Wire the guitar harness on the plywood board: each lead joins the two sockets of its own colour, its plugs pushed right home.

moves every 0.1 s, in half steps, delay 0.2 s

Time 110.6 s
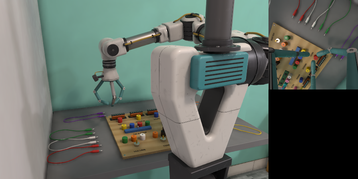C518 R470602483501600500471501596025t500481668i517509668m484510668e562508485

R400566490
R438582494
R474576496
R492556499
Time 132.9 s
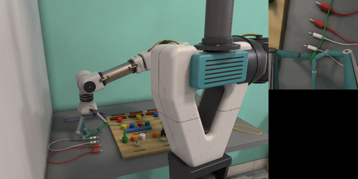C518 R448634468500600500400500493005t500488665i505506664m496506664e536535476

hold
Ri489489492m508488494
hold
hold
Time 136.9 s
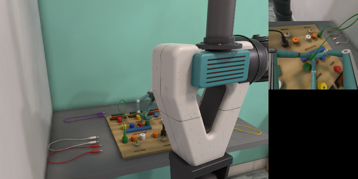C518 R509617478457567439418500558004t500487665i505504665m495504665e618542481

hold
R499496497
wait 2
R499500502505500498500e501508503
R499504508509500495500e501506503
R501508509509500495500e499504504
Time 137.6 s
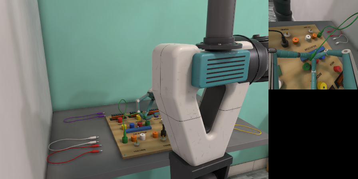C518 R509617478457567439418500558004t500487665i505504665m495504665e618542481

R501506507
R503508503
R503508503
R503508503
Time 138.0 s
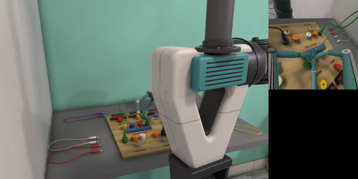C518 R509618480459570442418500558004t500487665i505504665m495504665e618543482

R503506503
R503502503
R503500503503500499500
R505498504
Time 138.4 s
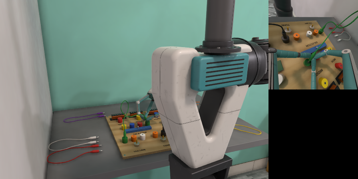C518 R510620481459571442418500558004t500487666i505504665m495504665e618543482

R505496504503500497500
R506496507503500497500
R506496507505500498500
R507496509506500496500
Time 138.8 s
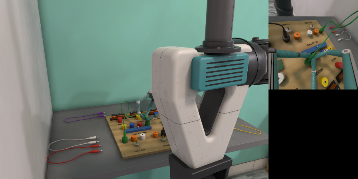C518 R510620482460572443418500557004t500487666i505504665m496504665e618543482

R509496510506500496500
R509498510506500496500t500518488i493487491m500487496
R509498510
R508498507505500498500
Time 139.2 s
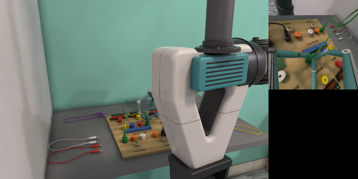C518 R511620483461574445418500557004t500487665i506504666m496504666e618542482

R506500507
R505500504503500497500t500516490i492488490m501486495
R503502503
R504504501
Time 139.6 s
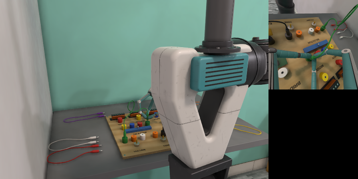C518 R512620484462576447418500557004t500488664i506503665m496505666e618541482

R504508501
R503508499
R501508496t500515493i492490493m502485494
R500508496
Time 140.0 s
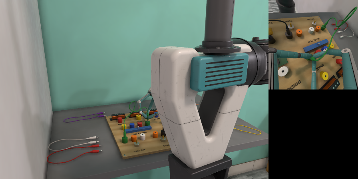C518 R513620485463576447418500557004t500489663i506502664m496506666e618541482

R500508494t500513494i491493493m503484493
Rt500513495i486499492m514488489
hold
hold
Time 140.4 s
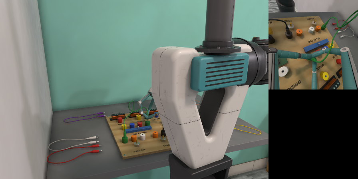C518 R512621485463577447418500557005t500491662i507496664m495507666e618542482

hold
hold
R498498499500500500500
hold
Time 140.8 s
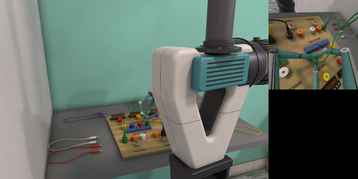C518 R513621484463577447418500557003t500493662i506498664m499510665e618542482

hold
Ri485497492
R499498497
hold
hold
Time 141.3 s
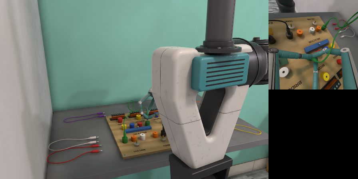C518 R513621484463577447418500557003t500493662i506498664m498510665e618542482

hold
hold
R499498497t500511495m511484490
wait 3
R499504497503500499500t500511496i486497492m512488490
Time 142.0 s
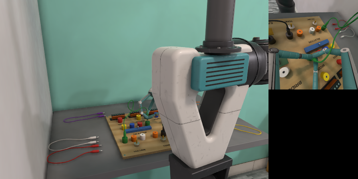C518 R513621484463577447418500557003t500493662i506498664m498510665e619541482

R496506499506500496500t500505499i493500496m505492494
R496506499509500493500t500496504i502506502m496497500
R498502499513500490500t500492505i507508503m487502503
R501500498521500485500t500491505m486502504
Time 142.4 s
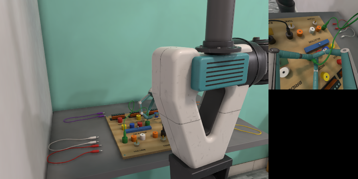C518 R513621484464578448418500557001t500494662i505500664m503509664e619541482

R503492497530500480500t500494503m488500504
R502486494538500474500t500498501m494497502
R500486494539500473500t500501500m499497500
R500484496539500473500t500502499
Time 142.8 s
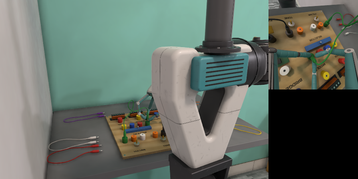C518 R513622485470585457418500557017t500484668i512507667m488510668e618539482

R499484497539500473500
R501482498539500473500e464466514
R499482497538500474500
R499484497532500479500
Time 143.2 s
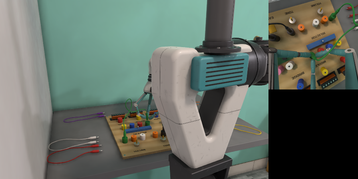C518 R515620486485596478418500557017t500486668i512507667m487507668e614534484

R499486497526500484500
hold
hold
hold
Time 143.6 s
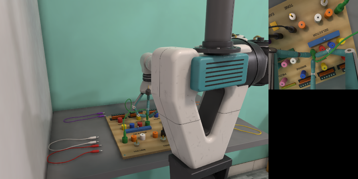C518 R516619487497600495418500557016t500486668i512507667m487507668e607529486

R499498497501500498500
hold
hold
hold
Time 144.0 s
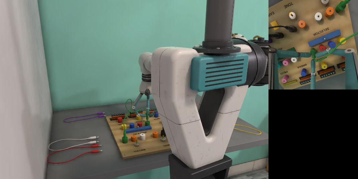C518 R516618488500600500418500557016t500486668i512507667m487507668e606528487

hold
R501494496t500501500i500499501m502500500
R503492497t500505500i496497501m505498500
Rt500505500i496497500
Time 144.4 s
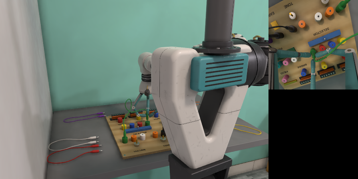C518 R516618488500600500418500557016t500486668i512507667m487507668e606528487

Rt500505500i495497500m505497500
R499500497t500500499i499500499m505497499
Rt500505497i493496496m506496496
R499502497t500515489i482490486m516490487
